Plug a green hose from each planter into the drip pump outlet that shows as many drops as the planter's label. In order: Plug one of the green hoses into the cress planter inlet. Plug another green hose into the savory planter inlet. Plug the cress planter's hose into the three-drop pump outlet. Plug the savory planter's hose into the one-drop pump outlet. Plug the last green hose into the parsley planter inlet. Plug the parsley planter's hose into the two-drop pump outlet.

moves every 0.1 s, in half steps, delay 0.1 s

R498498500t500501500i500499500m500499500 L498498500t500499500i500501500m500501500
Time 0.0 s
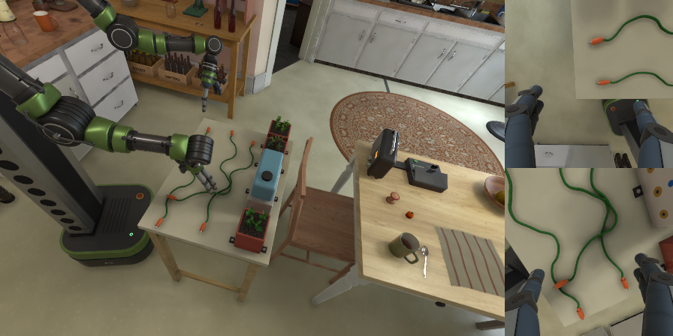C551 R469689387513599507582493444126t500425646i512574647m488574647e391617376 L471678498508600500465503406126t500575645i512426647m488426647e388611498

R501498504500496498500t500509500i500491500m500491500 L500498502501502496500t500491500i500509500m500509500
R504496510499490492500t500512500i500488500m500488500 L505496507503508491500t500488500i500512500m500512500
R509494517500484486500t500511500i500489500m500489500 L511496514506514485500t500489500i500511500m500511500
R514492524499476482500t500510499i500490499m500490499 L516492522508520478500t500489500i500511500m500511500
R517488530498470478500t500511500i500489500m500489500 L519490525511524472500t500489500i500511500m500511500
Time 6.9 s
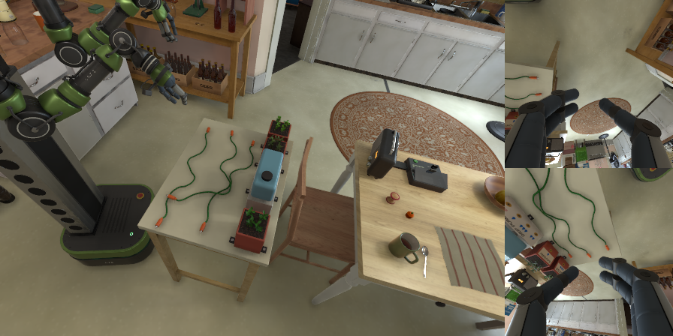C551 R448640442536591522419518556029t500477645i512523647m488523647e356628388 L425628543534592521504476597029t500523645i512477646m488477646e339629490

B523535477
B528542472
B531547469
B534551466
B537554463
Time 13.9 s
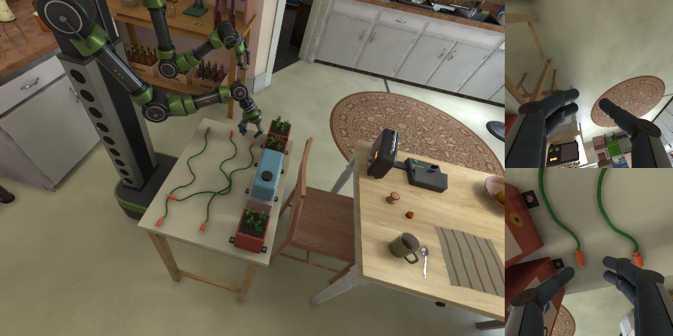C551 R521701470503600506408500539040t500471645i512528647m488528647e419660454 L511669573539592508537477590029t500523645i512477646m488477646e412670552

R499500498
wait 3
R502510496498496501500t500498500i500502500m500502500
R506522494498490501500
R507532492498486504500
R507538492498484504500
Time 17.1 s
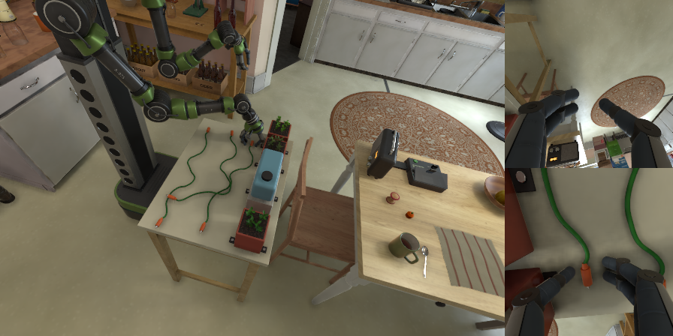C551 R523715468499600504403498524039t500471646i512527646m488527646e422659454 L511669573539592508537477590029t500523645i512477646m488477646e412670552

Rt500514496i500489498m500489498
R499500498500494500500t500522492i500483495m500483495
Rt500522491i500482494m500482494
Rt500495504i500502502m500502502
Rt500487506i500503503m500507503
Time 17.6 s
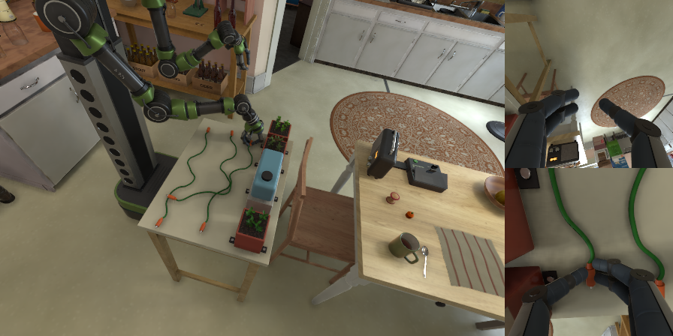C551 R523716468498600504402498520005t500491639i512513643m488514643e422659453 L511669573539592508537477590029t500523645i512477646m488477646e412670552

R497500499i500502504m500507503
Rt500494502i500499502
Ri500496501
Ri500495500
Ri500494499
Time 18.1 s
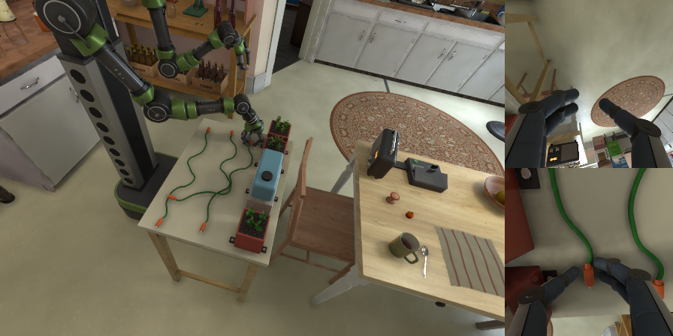C551 R523715468498600504402498520022t500478645i512514647m488521647e422659453 L511669573539592508537477590029t500523645i512477646m488477646e412670552

Ri500494499
Ri500495500
Ri500495500
Ri500495500
Ri500495500
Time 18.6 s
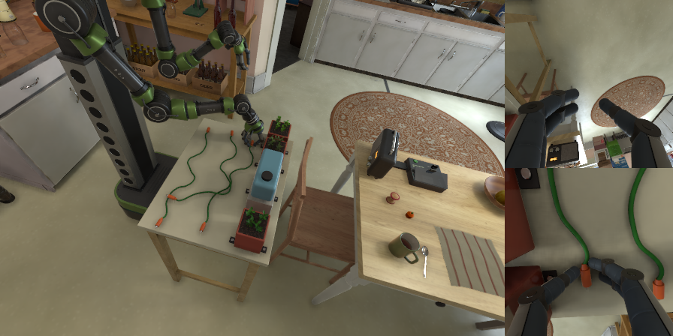C551 R523715468499600504402498520019t500479645i512508647m488521647e422659453 L511669573539592508537477590029t500523645i512477646m488477646e412670552

Ri500494500
Ri500494499
Rt500506498i500495497m500495499
Rt500517494i500488493m500488496
Rt500525489i500482490m500481493
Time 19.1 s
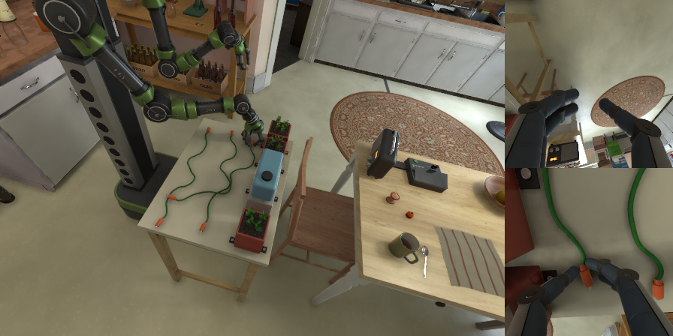C551 R523715468498600503402498520015t500479645i512503646m488519646e422659453 L511669573539592508537477590029t500523645i512477646m488477646e412670552

Rt500520491i500484492
Rt500513495i500488494m500490497 L497498499
hold
hold
Rt500511496i500490495m500491497
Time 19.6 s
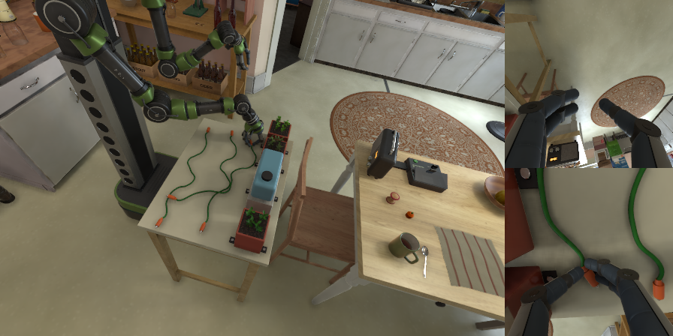C551 R523716468498600504402498520007t500485643i512502646m488516645e422659453 L511669573539592508537477590029t500523645i512477646m488477646e412670552

Rt500505499i500500498m500496499
Rt500498502i500512501m500501501
Rt500496502i500516500m500503501
Rt500495502i500515501m500503501
Ri500511500
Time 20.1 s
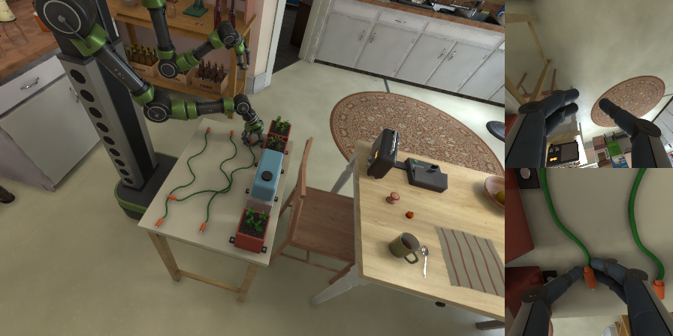C551 R523716468498600504402498520016t500483645i512514646m488517646e422659453 L511669573539592508537477590029t500523645i512477646m488477646e412670552

Rt500496501i500504500
Rt500496501i500499500
R497494499i500498500
R497480499
R496462500502500499500
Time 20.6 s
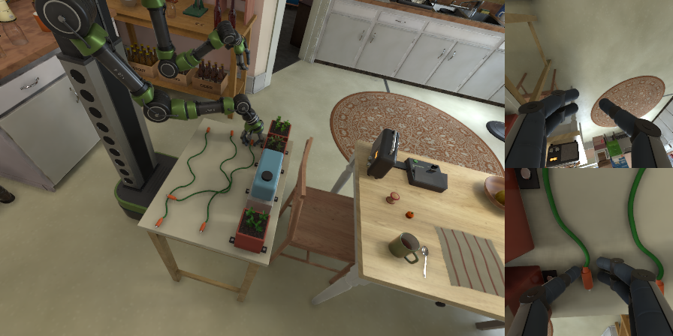C551 R523715468498600504402498520023t500479646i512519646m488519647e422659453 L511669573539592508537477590029t500523645i512477646m488477646e412670552

R491442501505500497500t500501500
R487432501504500495500t500494500i500508500m500508500
R482434501504500495500
R483448503
R489466502
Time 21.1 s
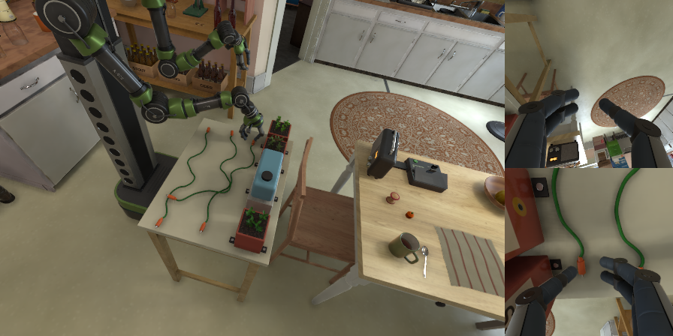C551 R522704469501600506402500520035t500473646i512525646m488525647e420660453 L511669573539592508537477590029t500523645i512477646m488477646e412670552

R494484501502500499500i500501500
hold
hold
hold
R503514501498500501500t500496499i500504500m500504500
R508530502i500505500m500505500
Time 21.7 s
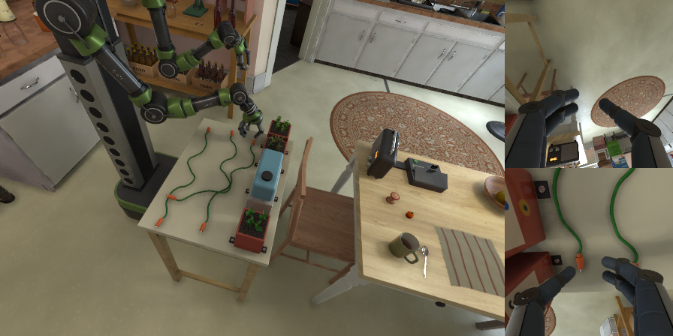C551 R521702469501600507402500520038t500472646i512527646m488527647e419661453 L511669573539592508537477590029t500523645i512477646m488477646e412670552

R514544504498498504500t500496500
R514550504496498505500
R511550503
R506546503
R501540502498500501500
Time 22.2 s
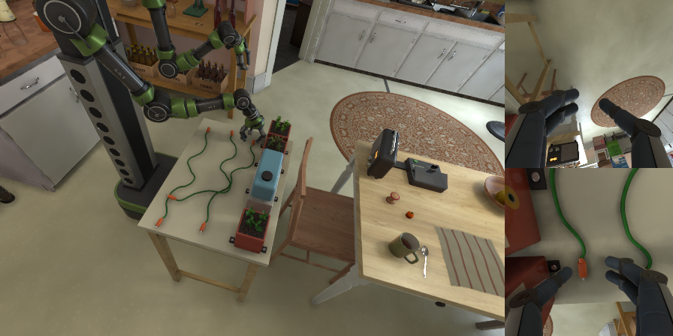C551 R523711470498600504402498519047t500467646i512531646m488531647e422659453 L512669573539592508537477590029t500523645i512477646m488477646e412670552

R498530501
R497518499
hold
hold
Rt500504500i500496500m500496500
Rt500506499
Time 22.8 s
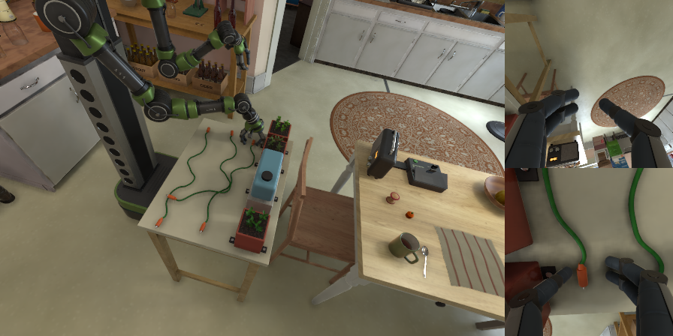C551 R524715470498600504402498519047t500468646i512531646m488531647e422659454 L511669573539592508537477590029t500523645i512477646m488477646e412670552

Rt500514497i500490498m500490498
Rt500521493i500485496m500485496
Rt500498501i500500501m500500501
Ri500505502m500505502
Rm500508502
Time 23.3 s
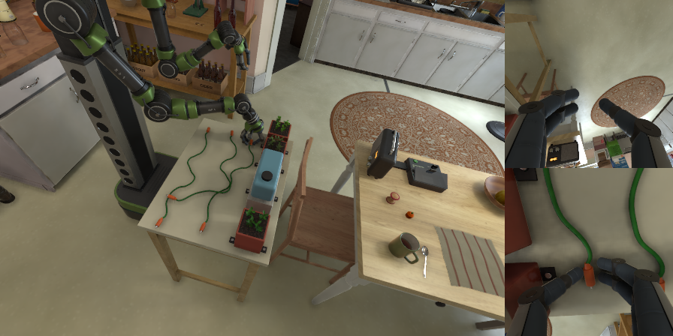C551 R523716470498600504402497519019t500484642i512520644m488520645e422659454 L511669573539592508537477590029t500523645i512477646m488477646e412670552

Rt500494501
Rt500496501
Rt500496501
hold
Rt500503501i500496500m500496500
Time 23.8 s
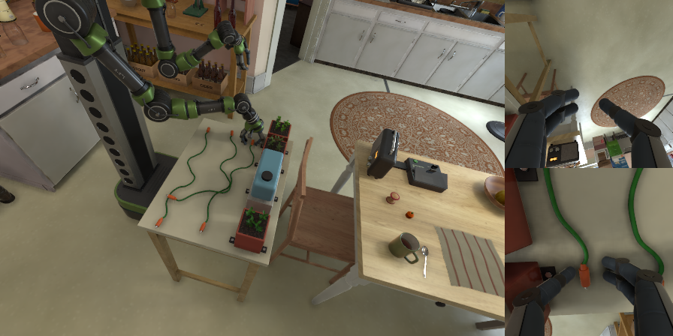C551 R523715470498600504402498519038t500472645i512527647m488528647e422659454 L511669573539592508537477590029t500523645i512477646m488477646e412670552

Rt500503499i500497499m500497499
R498502501500498500500t500510497i500492498m500492498
Rt500518493i500486496m500487496
Rt500524490i500482494m500482494
Rt500519492i500484495m500484495
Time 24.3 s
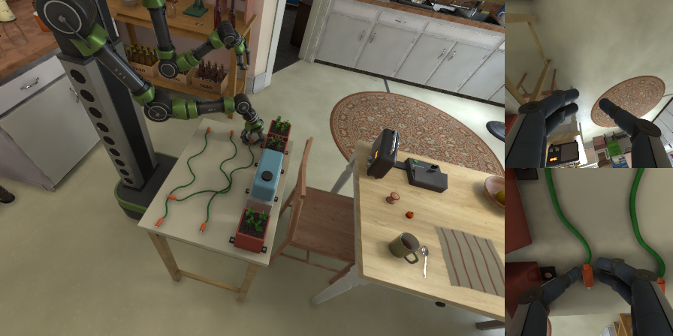C551 R524716470498600504402498518014t500485641i512516644m488517644e422659454 L512669573539592508537477590029t500523645i512477646m488477646e412670552

Rt500512496i500489497m500488497
Rt500507499i500492498m500491498
R497498499t500503501i500495499m500493499
Rt500501501i500497499m500495499
Rt500498502i500500501m500498500
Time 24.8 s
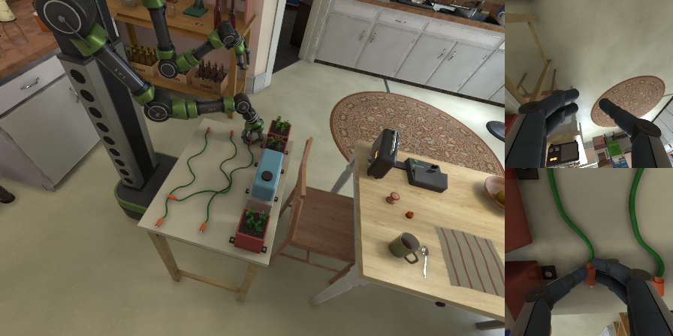C551 R524715470498600504402498518006t500490641i512512644m488514645e422659454 L511669573539592508537477590029t500523645i512477646m488477646e412670552

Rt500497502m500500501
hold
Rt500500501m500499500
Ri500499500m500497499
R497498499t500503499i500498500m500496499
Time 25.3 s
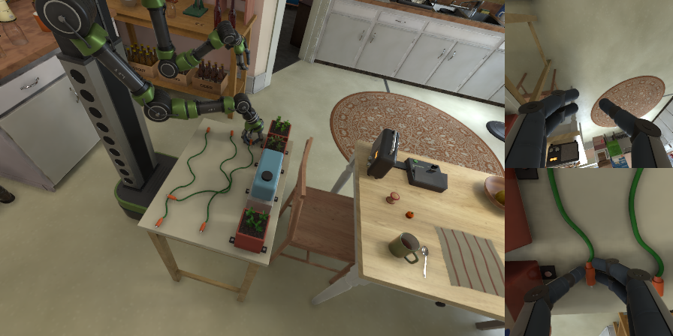C551 R523715470498600504402498518010t500487644i512513645m488515646e422659454 L511669573539592508537477590029t500523645i512477646m488477646e412670552

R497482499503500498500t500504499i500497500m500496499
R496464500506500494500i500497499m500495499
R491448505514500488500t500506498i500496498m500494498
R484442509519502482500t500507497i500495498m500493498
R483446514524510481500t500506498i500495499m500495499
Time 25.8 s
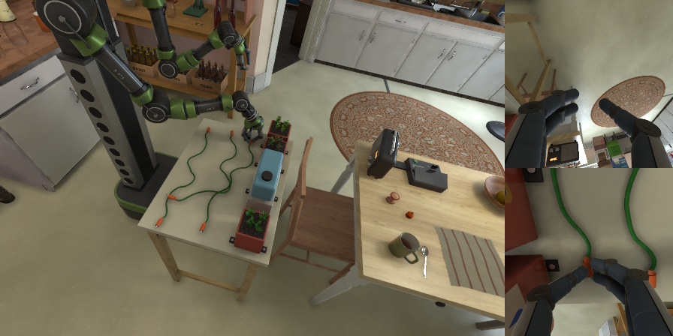C551 R523710471502600508402501518002t500491643i512510644m488511644e420660453 L512669573538592508537477590029t500523645i512477646m488477646e412670552

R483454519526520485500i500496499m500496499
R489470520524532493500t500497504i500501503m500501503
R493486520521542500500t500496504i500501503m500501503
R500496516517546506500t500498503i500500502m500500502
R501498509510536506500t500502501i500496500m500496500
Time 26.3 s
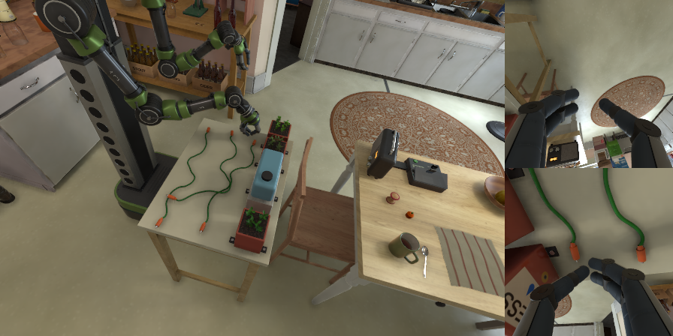C551 R521704475512597522407503536000t500492645i512508646m488509646e414663452 L511669573539592508537477590029t500523645i512477646m488477646e412670552

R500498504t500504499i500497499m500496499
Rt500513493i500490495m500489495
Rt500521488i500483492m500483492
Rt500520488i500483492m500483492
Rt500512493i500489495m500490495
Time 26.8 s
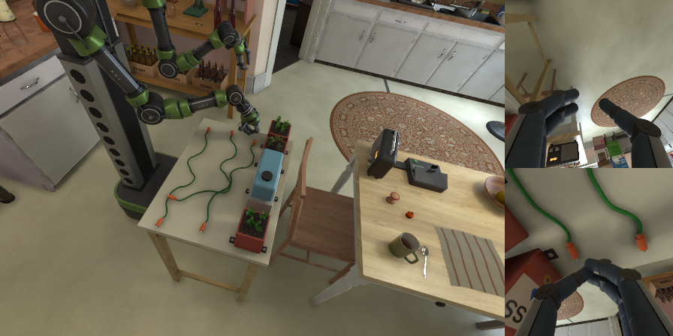C551 R521703476513596524412500547000t500498642i512502645m488502645e415662453 L511669573539592508537477590029t500523645i512477646m488477646e412670552

R499498498t500508496i500494497m500494497
R498496497496494500500t500495500i500505500m500506500
R498492492490488503500t500477503i500520502m500520502
R498490489484482505500t500472503i500526502m500526502
R499490487481478507500t500472502i500524502m500524502
R499492487479476508500i500518500m500518500
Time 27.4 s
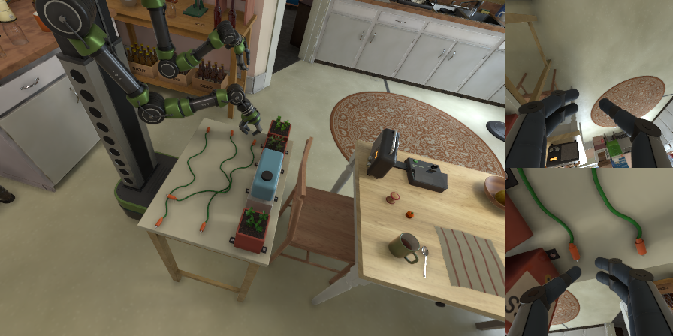C551 R521703475510598519409501542029t500476646i512521647m488522647e416662453 L511669573539592508537477590029t500523645i512477646m488477646e412670552

R499492487480476509500m500510500
R500492488483478507500
R498496489487482505500i500501500m500501500
R498498492
Rt500501500
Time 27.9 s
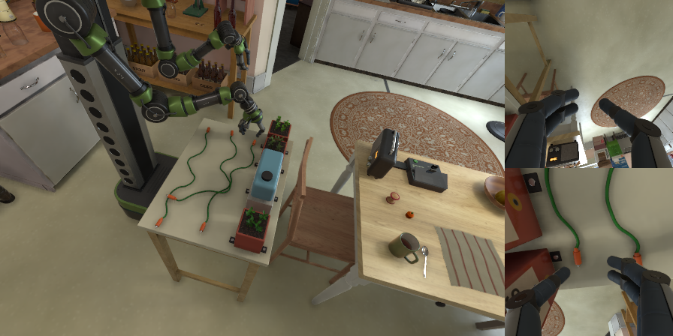C551 R521702472503600508404500527053t500464645i512534647m488534647e419660454 L511669573539592508537477590029t500523645i512477646m488477646e412670552

R498498497498498501500
hold
R499498498
hold
hold
R502514496498500501500t500499500i500501500
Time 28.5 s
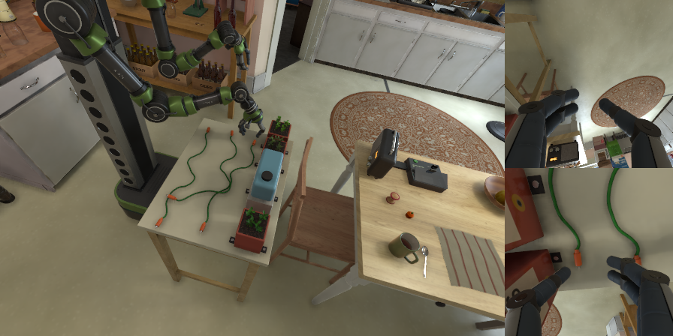C551 R522702472502600507403500526052t500465645i512534647m488534647e420660454 L511669573539592508537477590029t500523645i512477646m488477646e412670552

R506530494
R509544492498500504500
R509552492496502505500
R507550496496502505500
R503546498
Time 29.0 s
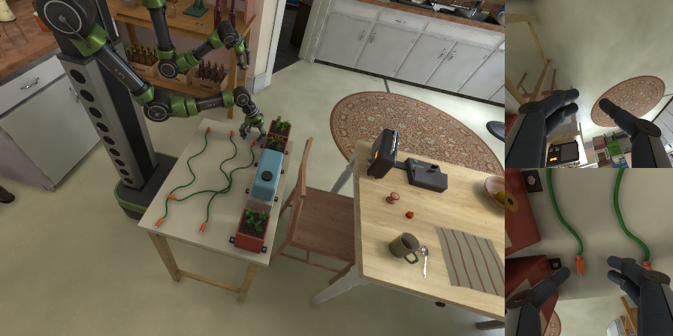C551 R523709471500600505404498527053t500464645i512535647m488534647e422659454 L511669573539592508537477590029t500523645i512477646m488477646e412670552

R502538499
R499530498
hold
hold
hold
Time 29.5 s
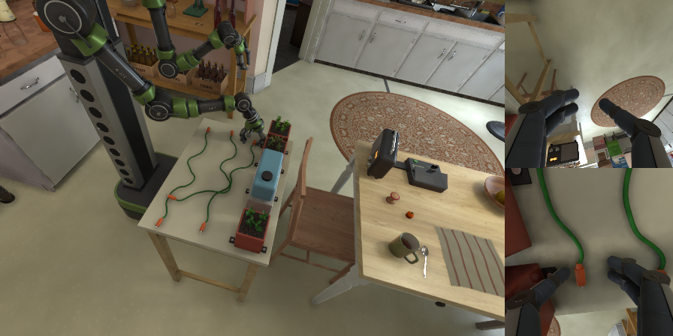C551 R524715470499600504404498527053t500464645i512535647m488534647e423658454 L511669573539592508537477590029t500523645i512477646m488477646e412670552

Rt500504500i500496500m500495500
R497500499t500505500i500495500
Ri500495500m500494500
Rt500505500i500495500
Rt500505499i500496499m500495499
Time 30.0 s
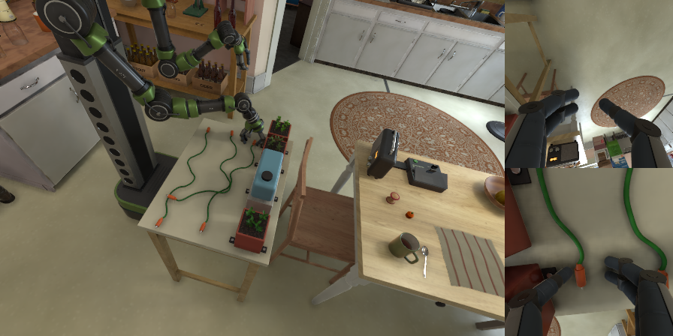C551 R524715470499600504404498527045t500468645i512530647m488529647e423658454 L511669573539592508537477590029t500523645i512477646m488477646e412670552

Rt500512497i500491498m500490498
Rt500515496i500488497m500488497
Rt500498501i500501501m500502500
hold
hold
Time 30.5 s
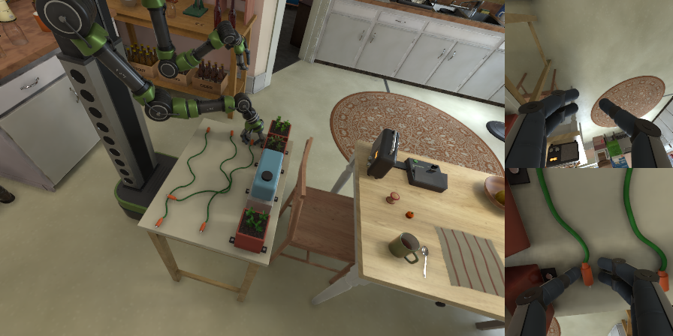C551 R524716470499600504404498527028t500477644i512522646m488522645e423659454 L511669573539592508537477590029t500523645i512477646m488477646e412670552

Rm500504501
hold
R499500498t500498501
hold
Rt500498501
R499500498500494500500t500501500i500499500m500499500
R498500497500486500500t500507498i500494499m500494499
R498500497500484500500t500514496i500489497m500489497
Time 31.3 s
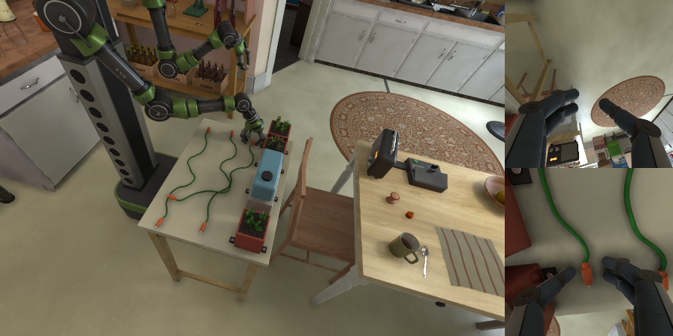C551 R524715470499600504403498525037t500473645i512526647m488527647e423658454 L511669573539592508537477590029t500523645i512477646m488477646e412670552

R496500498500486500500t500521492i500483495m500483495
Rt500522491i500482494m500482494
Rt500516493i500485495m500485495
Rt500510497i500490497m500489497
Rt500505500i500494499m500492499
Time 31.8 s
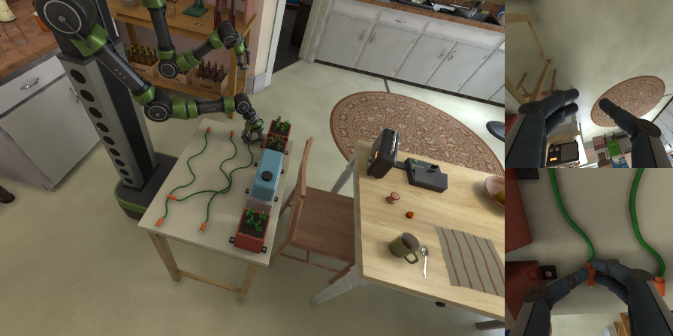C551 R524715470499600504402498518002t500493639i512511643m488513643e422659454 L511669573539592508537477590029t500523645i512477646m488477646e412670552

Rt500500502i500498501m500496500
Rt500497503i500500502m500498501
Rt500495504i500503502m500500501
Ri500502502
hold
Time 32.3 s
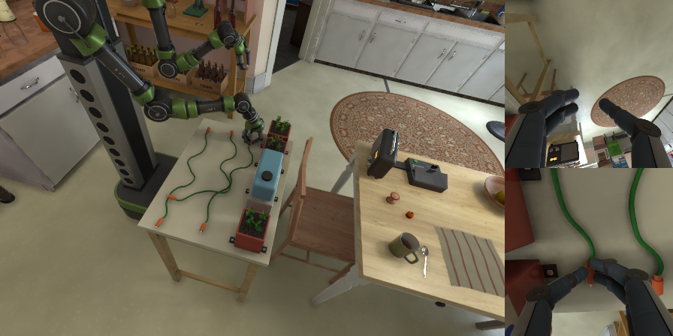C551 R524715470499600504402498518005t500490643i512510644m488513645e422659454 L511669573539592508537477590029t500523645i512477646m488477646e412670552

Rt500500501i500501501m500498500
Rt500501500
R497496499502502499500i500500501
R496478500503502498500t500502499
R492460502509502492500m500498500
R490446506516500484500m500498500
R483444510521504481500t500502500i500499500m500498500
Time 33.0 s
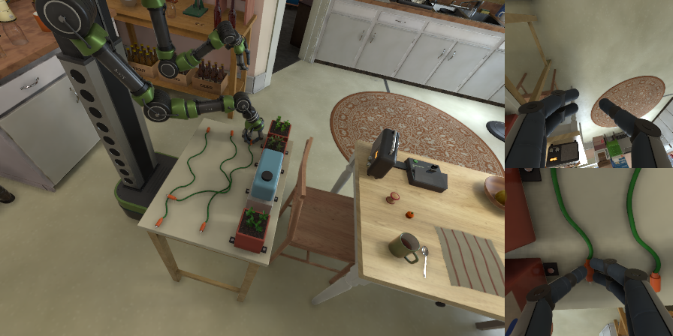C551 R524713470500600506402499519004t500489644i512510645m488512645e421659453 L512669573538592508537477590029t500523645i512477646m488477646e412670552

R481448515527514482500t500499502i500499501m500500501
R485460518525524488500t500500502i500498501m500498501
R490474519521536497500t500501502i500497501m500498501
R497488518518542503500t500504501i500496501m500497501
R501496513516542507500t500505500i500496500m500496500
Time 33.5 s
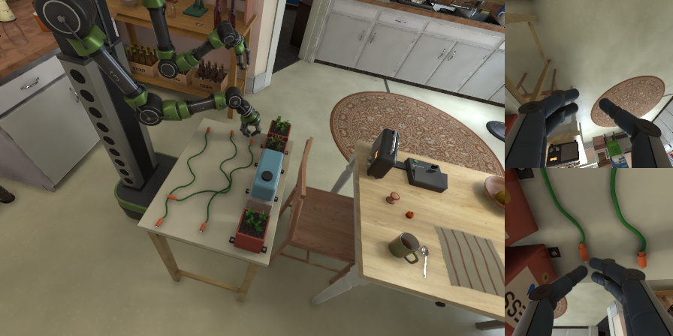C551 R521703474511597520405505530002t500490645i512508646m488510646e414663452 L511669573539592508537477590029t500523645i512477646m488477646e412670552

R500498507510530506500m500495500
R499498503t500508496i500493497m500494497
Rt500516491i500486494m500488494
Rt500524485i500480489m500482490
Rt500517491i500486493m500488494
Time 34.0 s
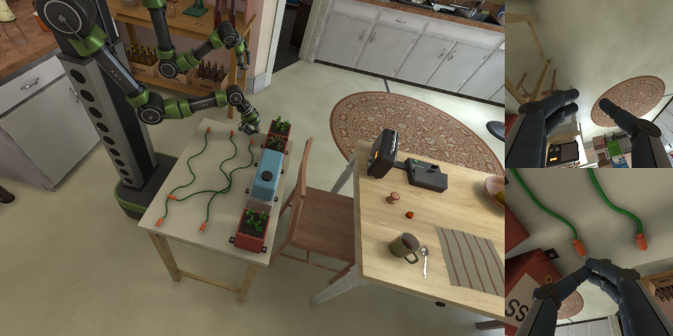C551 R522703475513596524412500547000t500497644i512503646m488504645e415662453 L511669573539592508537477590029t500523645i512477646m488477646e412670552

Rt500509495i500492496m500493497
R499498498498498501500t500505497i500495497m500496498
R500494493494492501500t500494500i500506500m500506501
R503492489488486503500t500482502i500515501m500516502
R505492485482480506500t500480502i500520502m500517502
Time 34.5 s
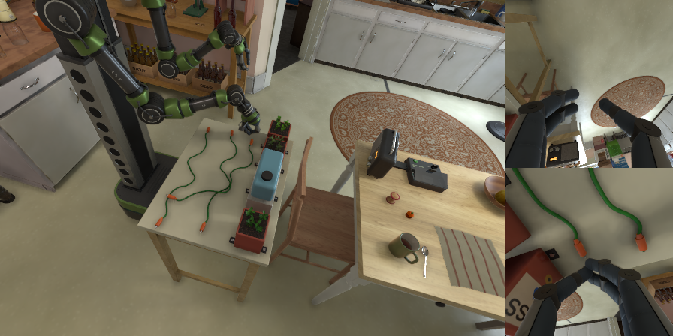C551 R522703475511597523411500546000t500496643i512505645m488505645e416662453 L511669573539592508537477590029t500523645i512477646m488477646e412670552

R507492484479476508500t500483502m500515501
R507490484479474508500i500509500
R507492484481476507500
R505496485483480507500
R505498488487486505500
